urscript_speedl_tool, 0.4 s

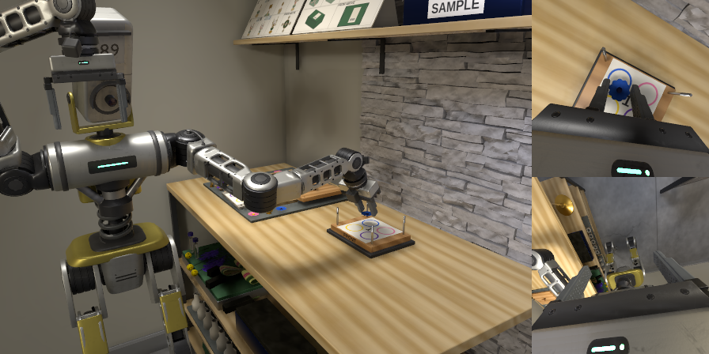R -344 120 816, 0 100 0, -89 0 -46, 110. L 296 490 1214, 36 87 34, 67 1 -74, 37. Base. Camera 571, -1 29 96, 100 4 0

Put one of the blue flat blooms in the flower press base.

speedl(in_tool([0.000, 0.000, 0.000, 0.00, 0.00, 0.00]), a=5) # right
rq_move(0) # right
speedl(in_tool([-0.001, 0.002, 0.080, 0.00, 0.00, 0.00]), a=5) # left
rq_move(173) # left
set_base([0.000, 0.000, 0.000])
